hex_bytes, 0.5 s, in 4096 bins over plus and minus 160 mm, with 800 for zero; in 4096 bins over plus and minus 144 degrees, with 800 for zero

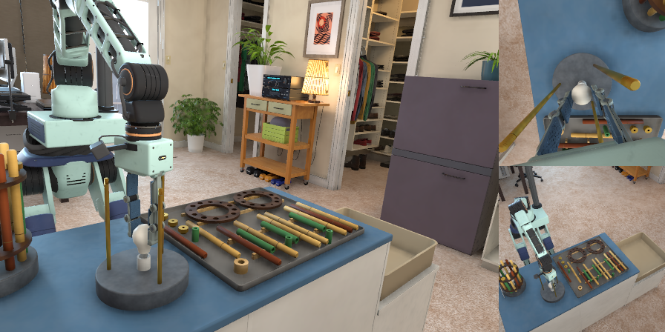R -183 311 647, 1 100 -1, -85 1 53, 43. Base. Camera 1131, 2 25 97, 100 -7 0

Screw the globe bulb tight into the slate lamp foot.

80880680A800800800C30800800800
